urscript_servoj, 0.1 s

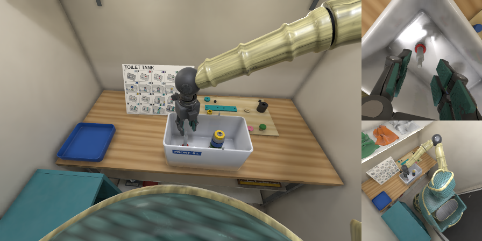R joints 122 14 62 122 110 59 54, 521 100 198, 1 0 -100, 63 -77 1, 44. Torso joints 677. Base. Camera 125 20 703, 63 17 -75, 26 -97 0
servoj([2.1351, 0.2507, 1.0776, 2.1214, 1.9123, 1.0369, 0.9507])
rq_move(154)
set_torso([0.677])
set_base([0.000, 0.000, 0.0000])

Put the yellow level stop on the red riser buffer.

servoj([2.1456, 0.2957, 1.1051, 2.0570, 1.9767, 1.1083, 0.8697])
set_torso([0.676])
set_base([0.000, 0.000, 0.0004])
